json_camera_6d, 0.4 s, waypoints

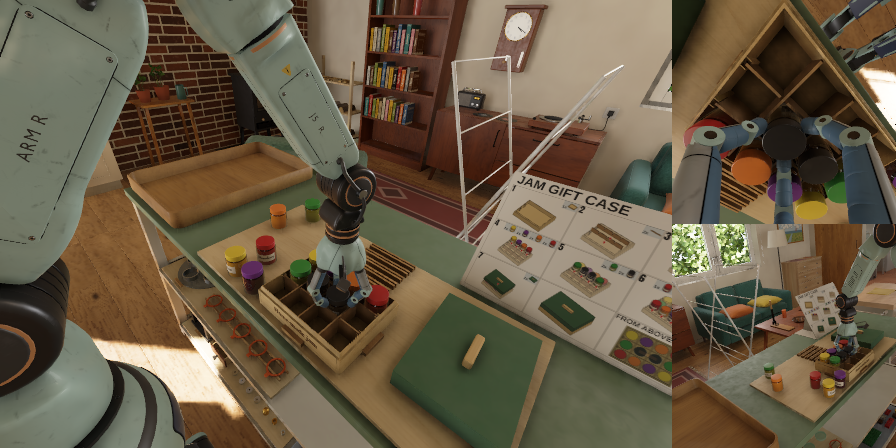R 4 145 611, -5 84 54, -88 -29 38, 43, tips 0 -30 146, 26 15 146, -24 14 145. Base. Camera 533, 4 -84 -55
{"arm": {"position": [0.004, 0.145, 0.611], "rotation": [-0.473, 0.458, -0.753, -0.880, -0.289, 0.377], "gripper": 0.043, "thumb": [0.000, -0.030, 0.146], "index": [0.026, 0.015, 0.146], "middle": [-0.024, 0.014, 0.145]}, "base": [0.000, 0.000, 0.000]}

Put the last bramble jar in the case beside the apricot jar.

{"arm": {"position": [0.002, 0.109, 0.612], "rotation": [-0.473, 0.457, -0.753, -0.880, -0.290, 0.376], "gripper": 0.073, "thumb": [0.000, -0.044, 0.147], "index": [0.039, 0.022, 0.146], "middle": [-0.038, 0.022, 0.146]}, "base": [0.000, 0.000, 0.000]}
